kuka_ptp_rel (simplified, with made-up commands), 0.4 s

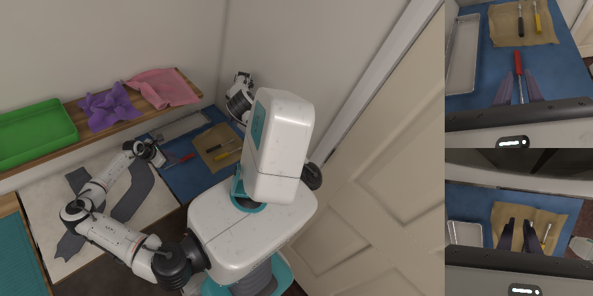R joints 115 -14 129 76 -124 -68 43, 540 -370 96, 1 0 -100, -100 -1 -1, 21. L joints 80 31 -91 85 -70 48 -45, 515 -24 54, 3 -67 -74, -100 -4 -1, 28. Torso joints 293. Base. Camera -114 309 1020, 45 -44 -77, -58 -80 12

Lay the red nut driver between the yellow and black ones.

R: PTP_REL {A1 0.02, A2 -0.05, A3 0.00, A4 0.03, A5 0.00, A6 0.00, A7 0.02}
L: PTP_REL {A1 -0.04, A2 1.57, A3 0.36, A4 0.17, A5 0.52, A6 1.10, A7 -1.05}
